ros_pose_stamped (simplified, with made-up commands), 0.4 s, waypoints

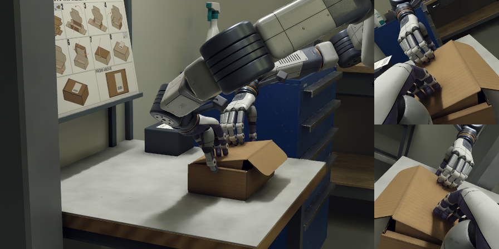R 430 -80 89, -24 29 -93, 16 95 26, 60, tips 15 10 124, 21 84 125, 4 86 125, -12 85 122, -27 87 110. L 433 113 89, -24 -28 -93, -11 96 -26, 60, tips 15 -10 125, 21 -85 126, 4 -85 125, -13 -85 122, -28 -87 109. Base. Camera -64 1410 477, 40 -89 -22, -91 -41 1
right_pose: {position: {x: 0.4301, y: -0.0803, z: 0.0892}, orientation: {x: -0.061, y: -0.980, z: -0.140, w: 0.129}}
right_gripper: {position: 0.0603}
right_thumb: {thumb_x: 0.0147, thumb_y: 0.0098, thumb_z: 0.1243}
right_index: {index_x: 0.0208, index_y: 0.0844, index_z: 0.1252}
right_middle: {middle_x: 0.0040, middle_y: 0.0858, middle_z: 0.1254}
right_ring: {ring_x: -0.0122, ring_y: 0.0852, ring_z: 0.1218}
right_little: {little_x: -0.0272, little_y: 0.0867, little_z: 0.1096}
left_pose: {position: {x: 0.4332, y: 0.1134, z: 0.0889}, orientation: {x: 0.036, y: -0.982, z: 0.136, w: 0.128}}
left_gripper: {position: 0.0601}
left_thumb: {thumb_x: 0.0151, thumb_y: -0.0096, thumb_z: 0.1246}
left_index: {index_x: 0.0213, index_y: -0.0847, index_z: 0.1255}
left_middle: {middle_x: 0.0036, middle_y: -0.0846, middle_z: 0.1248}
left_ring: {ring_x: -0.0128, ring_y: -0.0848, ring_z: 0.1219}
left_little: {little_x: -0.0275, little_y: -0.0870, little_z: 0.1095}
base: {forward: 0.0000, left: 0.0000, turn_left: 0.000}

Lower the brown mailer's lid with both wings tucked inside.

right_pose: {position: {x: 0.4291, y: -0.0796, z: 0.0901}, orientation: {x: -0.061, y: -0.981, z: -0.138, w: 0.124}}
right_gripper: {position: 0.0605}
right_thumb: {thumb_x: 0.0148, thumb_y: 0.0095, thumb_z: 0.1243}
right_index: {index_x: 0.0208, index_y: 0.0843, index_z: 0.1251}
right_middle: {middle_x: 0.0041, middle_y: 0.0867, middle_z: 0.1256}
right_ring: {ring_x: -0.0121, ring_y: 0.0854, ring_z: 0.1218}
right_little: {little_x: -0.0272, little_y: 0.0866, little_z: 0.1096}
left_pose: {position: {x: 0.4332, y: 0.1131, z: 0.0883}, orientation: {x: 0.040, y: -0.981, z: 0.137, w: 0.128}}
left_gripper: {position: 0.0603}
left_thumb: {thumb_x: 0.0152, thumb_y: -0.0095, thumb_z: 0.1246}
left_index: {index_x: 0.0213, index_y: -0.0839, index_z: 0.1256}
left_middle: {middle_x: 0.0038, middle_y: -0.0846, middle_z: 0.1251}
left_ring: {ring_x: -0.0128, ring_y: -0.0850, ring_z: 0.1219}
left_little: {little_x: -0.0275, little_y: -0.0875, little_z: 0.1095}
base: {forward: 0.0000, left: 0.0001, turn_left: 0.000}
